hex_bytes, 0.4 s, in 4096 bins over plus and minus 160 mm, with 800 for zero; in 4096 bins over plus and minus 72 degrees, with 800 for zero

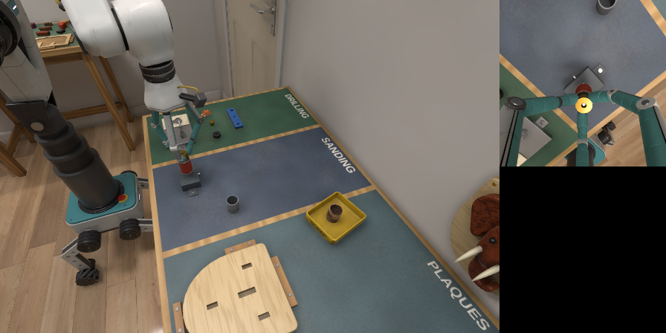R -173 432 449, 0 100 1, -81 0 -59, 16, tips 0 -13 199, 14 7 199, -14 7 199. Base. Camera 534, -1 73 68, 100 2 0

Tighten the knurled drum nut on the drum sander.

7FC800800805803D0AE2E8008008007E48077F6800800800800800800
